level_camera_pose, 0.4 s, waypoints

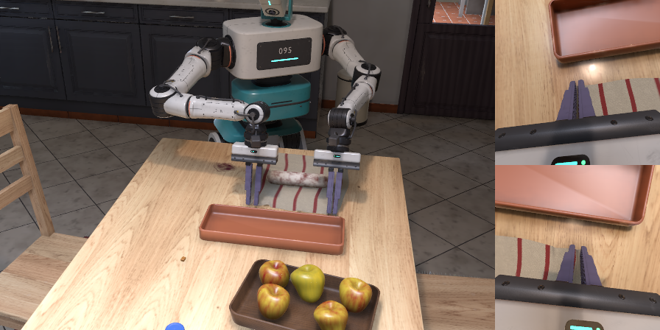R 21 851 1369, -4 97 -23, -98 0 18, 12. L 248 849 1320, -8 89 -44, -98 0 18, 5. Base. Camera 867, 0 47 88, 100 -1 0
R505713592496597477402500518012 L562712580492589456402500518005 B500500500

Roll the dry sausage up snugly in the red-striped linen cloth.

R506708595496597477402500518002 L562708583492590456402500518002
